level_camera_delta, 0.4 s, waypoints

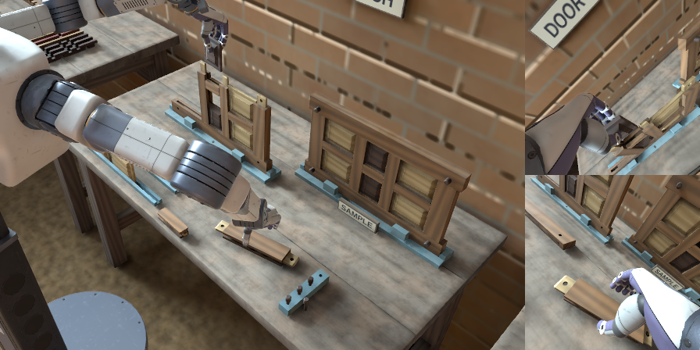R -16 1044 955, -16 98 8, 48 0 88, 65, tips 15 7 124, 21 87 126, 4 87 125, -13 88 121, -27 88 109. L -133 741 1404, -3 100 -3, -81 -4 -58, 13, tips 15 -31 124, 21 -59 125, 4 -58 125, -13 -57 122, -27 -56 109. Base. Camera 1098, 0 66 75, 100 -1 0

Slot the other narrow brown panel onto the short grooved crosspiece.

R500502501500500500501t500500500m500500500r500500500l500502499 L500500500500499500487t499489496i499506498m501504498r500501500l500499500 B500500500
